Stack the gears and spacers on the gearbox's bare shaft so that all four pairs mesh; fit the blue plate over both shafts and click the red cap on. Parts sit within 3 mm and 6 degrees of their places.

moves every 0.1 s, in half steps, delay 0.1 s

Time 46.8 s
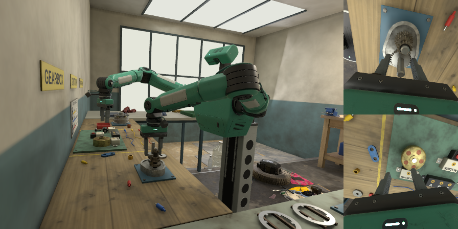C508 R408552524500600500431500572050e453477604 L483574457500600500406500466051e555492401

hold
hold
hold
L502494501
L502478501
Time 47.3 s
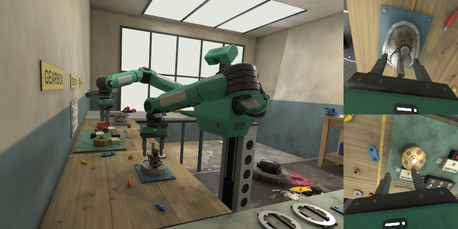C508 R408552524500600500431500572050e453477604 L483575457500600500406500466064e555493401

L502458501
L502432501
L501416503500500500476
L492422512
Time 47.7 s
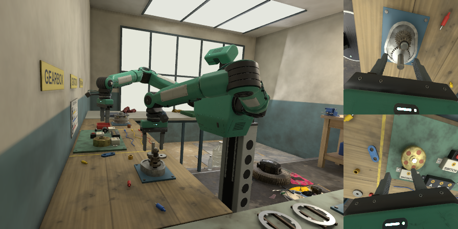C508 R408552524500600500431500572050e453477604 L483566457500600500406500466064e556489401

L477442524e477472524
L457474545e449486538
L441502560e428502549
L435526567e420516555
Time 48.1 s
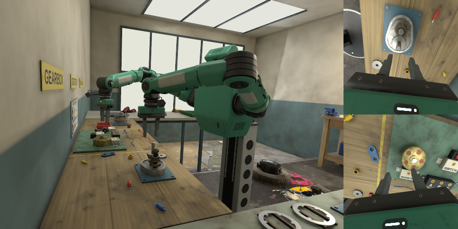C508 R408552524500600500431500572050e453477604 L480554460500600500406500466040e552483406

L436542563e421526558
L439552560
L445558557
L449562550
